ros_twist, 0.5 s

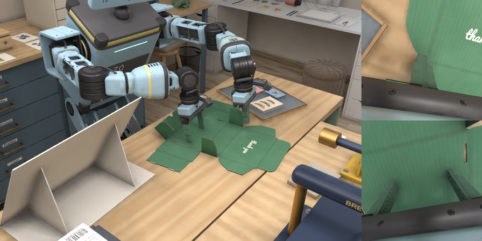R 599 -63 16, 18 5 -98, 28 -96 0, 89. L 692 112 36, 15 6 -99, 29 -96 -1, 0. Base. Camera 1446 -962 808, -61 60 -52, 70 72 0

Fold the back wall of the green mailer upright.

right_twist: {linear: {x: 0.000, y: 0.000, z: 0.000}, angular: {x: 0.00, y: 0.00, z: 0.00}}
right_gripper: {position: 0.090}
left_twist: {linear: {x: 0.001, y: -0.004, z: -0.003}, angular: {x: 0.01, y: -0.04, z: -0.04}}
left_gripper: {position: 0.001}
cmd_vel: {linear: {x: 0.000, y: 0.000}, angular: {z: 0.000}}
